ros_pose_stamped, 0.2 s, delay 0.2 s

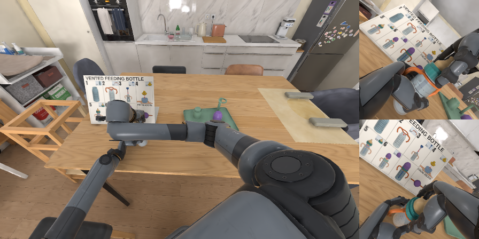R 603 -73 135, -1 -1 -100, 82 -57 0, 63, tips 16 7 123, 27 87 125, 6 86 125, -13 42 58. L 605 -78 68, 2 -99 -12, -100 -2 0, 45, tips 17 -15 124, 26 -76 125, 6 -77 124, -15 -78 121. Head -30 45. Camera 121 -39 618, 62 -35 -70, -50 -87 0
right_pose: {position: {x: 0.6026, y: -0.0725, z: 0.1355}, orientation: {x: 0.887, y: 0.461, z: -0.008, w: 0.003}}
right_gripper: {position: 0.0634}
right_thumb: {thumb_x: 0.0162, thumb_y: 0.0069, thumb_z: 0.1234}
right_index: {index_x: 0.0272, index_y: 0.0872, index_z: 0.1248}
right_middle: {middle_x: 0.0056, middle_y: 0.0865, middle_z: 0.1248}
right_ring: {ring_x: -0.0134, ring_y: 0.0416, ring_z: 0.0579}
left_pose: {position: {x: 0.6052, y: -0.0777, z: 0.0677}, orientation: {x: 0.533, y: -0.526, z: 0.474, w: 0.464}}
left_gripper: {position: 0.0450}
left_thumb: {thumb_x: 0.0168, thumb_y: -0.0147, thumb_z: 0.1235}
left_index: {index_x: 0.0261, index_y: -0.0756, index_z: 0.1247}
left_middle: {middle_x: 0.0056, middle_y: -0.0767, middle_z: 0.1244}
left_ring: {ring_x: -0.0154, ring_y: -0.0783, ring_z: 0.1209}
head: {pan: -0.521, tilt: 0.780}

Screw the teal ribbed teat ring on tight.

right_pose: {position: {x: 0.6036, y: -0.0759, z: 0.1348}, orientation: {x: 0.606, y: 0.796, z: -0.003, w: 0.000}}
right_gripper: {position: 0.0660}
right_thumb: {thumb_x: 0.0163, thumb_y: 0.0058, thumb_z: 0.1234}
right_index: {index_x: 0.0269, index_y: 0.0880, index_z: 0.1248}
right_middle: {middle_x: 0.0056, middle_y: 0.0884, middle_z: 0.1248}
right_ring: {ring_x: -0.0133, ring_y: 0.0403, ring_z: 0.0655}
left_pose: {position: {x: 0.6049, y: -0.0784, z: 0.0673}, orientation: {x: 0.533, y: -0.526, z: 0.474, w: 0.464}}
left_gripper: {position: 0.0301}
left_thumb: {thumb_x: 0.0205, thumb_y: -0.0534, thumb_z: 0.1117}
left_index: {index_x: 0.0252, index_y: -0.0540, index_z: 0.1193}
left_middle: {middle_x: 0.0056, middle_y: -0.0647, middle_z: 0.1214}
left_ring: {ring_x: -0.0164, ring_y: -0.0733, ring_z: 0.1209}
head: {pan: -0.519, tilt: 0.780}
